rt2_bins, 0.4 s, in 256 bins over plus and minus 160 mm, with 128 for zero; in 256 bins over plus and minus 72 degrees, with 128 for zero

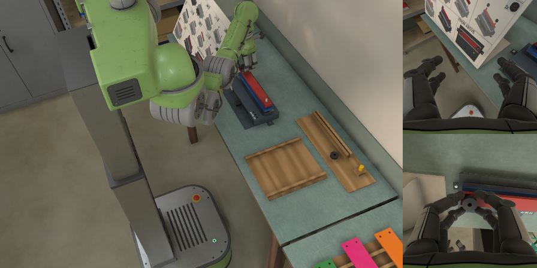R 469 242 959, 0 0 -100, 13 -99 0, 18, tips 18 -17 146, 18 17 147, -18 17 146, -18 -17 147. L 254 307 955, 50 61 -62, 77 -64 0, 101, tips 18 59 146, 18 -58 147, -18 -58 146, -18 59 147. Base. Camera -43 -822 1999, 16 60 -78, 93 -36 -8

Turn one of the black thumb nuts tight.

0 127 128 128 128 128 206 218 128 128 128 128 128 128 128 128 128 128 128 128 128 128 128 128 128 128 50 128 128 128 128 128 128 128 128 128 128 128 128 128 128 128
